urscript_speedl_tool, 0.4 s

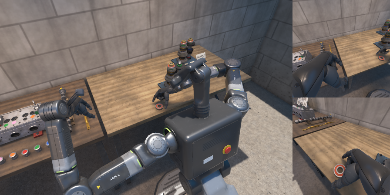R 47 803 822, -34 86 -38, -74 1 67, 61, tips 15 -5 125, 15 99 125, 7 44 75, -10 40 66, -21 40 59. L -285 586 560, 45 87 22, 44 0 -90, 27, tips 15 -18 124, 15 -76 125, 7 -43 74, -10 -40 66, -21 -39 59. Base. Camera 842, -3 67 74, 100 5 0

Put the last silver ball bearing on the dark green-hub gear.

speedl(in_tool([-0.012, 0.000, 0.021, 0.00, 0.00, 0.00]), a=5) # right
rq_move(106) # right
set_thumb([0.000, 0.015, 0.000]) # right
set_index([0.002, -0.015, 0.000]) # right
set_middle([0.000, 0.000, 0.000]) # right
set_ring([0.000, 0.000, 0.000]) # right
set_little([0.000, 0.000, 0.000]) # right
speedl(in_tool([0.000, 0.000, 0.000, 0.00, 0.00, 0.00]), a=5) # left
rq_move(184) # left
set_thumb([0.000, 0.000, 0.000]) # left
set_index([0.000, 0.000, 0.000]) # left
set_middle([0.000, 0.000, 0.000]) # left
set_ring([0.000, 0.000, 0.000]) # left
set_little([0.000, 0.000, 0.000]) # left
set_base([0.000, 0.000, 0.000])
